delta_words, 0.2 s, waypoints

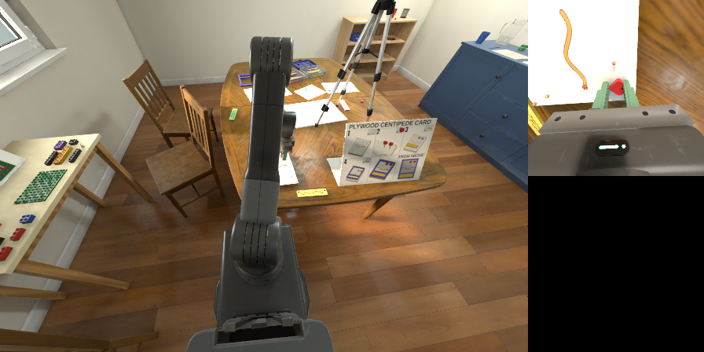R 106 687 675, 0 100 0, -16 0 99, 25. Base. Camera 725, 0 79 62, 100 0 0

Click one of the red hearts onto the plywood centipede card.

R up 1 tipaway 0 close 25 B500500500
